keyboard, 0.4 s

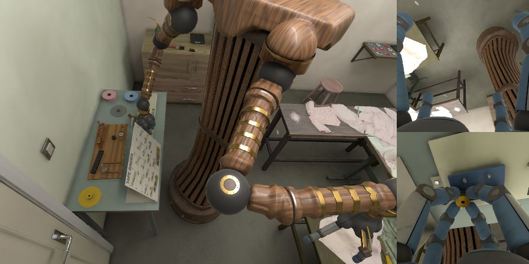R -253 1292 962, 0 100 0, 81 0 59, 22, tips 0 -21 180, 21 0 180, 0 21 179, -21 0 179. L 534 737 191, 0 100 0, -91 0 -42, 195, tips 0 110 179, 110 0 179, 0 -110 179, -110 0 179. Base. Camera 1339, 8 79 60, 100 -10 0

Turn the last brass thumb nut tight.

R> f1 e19 x17 thumb 0 6 -5 index -11 0 -7 middle 0 -10 -7 ring 10 0 -7
